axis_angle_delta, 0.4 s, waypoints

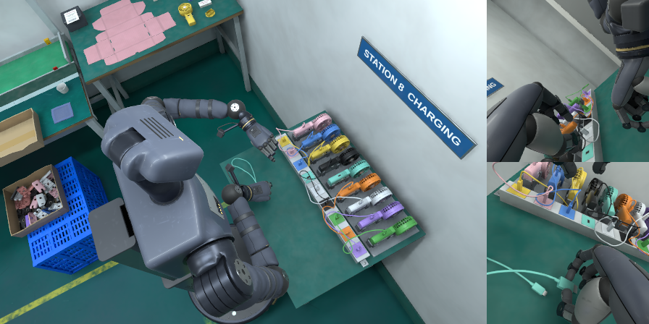R 289 108 41, 2 20 -98, 98 -18 -2, 4, tips 17 33 106, 20 59 108, 7 45 63, -10 42 56, -22 41 51. L 374 157 180, 25 -52 -82, -2 84 -54, 7, tips 15 -31 125, 16 -63 126, 6 -43 74, -10 -40 66, -22 -39 60. Base. Camera 164 -349 1224, 9 46 -88, 89 -44 -14

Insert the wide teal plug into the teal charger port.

right position: 3.7 -2.6 2.4; rotation: 0.96 -0.14 0.26 20.3; gripper: 0.0; thumb: 0.1 1.5 -0.8; index: 0.1 -1.4 -0.9; middle: 0.0 0.0 0.0; ring: -0.1 -0.1 0.0; little: 0.0 0.0 0.0
left position: -0.1 -5.3 -1.2; rotation: -0.64 -0.67 0.38 0.1; thumb: 0.0 0.0 0.0; index: 0.0 0.0 0.0; middle: 0.0 0.0 0.0; ring: 0.0 0.0 0.0; little: 0.0 0.0 0.0
